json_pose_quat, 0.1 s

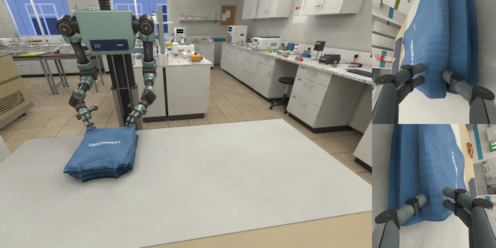R 464 -101 893, 70 50 -51, 59 0 81, 27, tips 0 -22 146, 12 23 147, -12 23 147. L 464 103 893, 70 -50 -51, -58 1 -81, 29, tips 0 23 145, 12 -23 146, -12 -23 146. Base. Camera 1427 302 1412, -87 12 -48, 14 99 -1
{"right": {"position": [0.464, -0.101, 0.893], "rotation": [0.150, 0.526, 0.691, 0.473], "gripper": 0.027, "thumb": [0.000, -0.022, 0.146], "index": [0.012, 0.023, 0.147], "middle": [-0.012, 0.023, 0.147]}, "left": {"position": [0.464, 0.103, 0.893], "rotation": [0.151, -0.522, 0.693, -0.474], "gripper": 0.029, "thumb": [0.000, 0.023, 0.145], "index": [0.012, -0.023, 0.146], "middle": [-0.012, -0.023, 0.146]}, "base": [0.000, 0.000, 0.000]}

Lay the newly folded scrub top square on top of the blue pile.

{"right": {"position": [0.463, -0.102, 0.892], "rotation": [0.155, 0.522, 0.689, 0.478], "gripper": 0.018, "thumb": [0.000, -0.016, 0.146], "index": [0.012, 0.018, 0.147], "middle": [-0.012, 0.018, 0.147]}, "left": {"position": [0.464, 0.102, 0.892], "rotation": [0.152, -0.520, 0.692, -0.477], "gripper": 0.021, "thumb": [0.000, 0.018, 0.145], "index": [0.012, -0.020, 0.147], "middle": [-0.012, -0.019, 0.146]}}
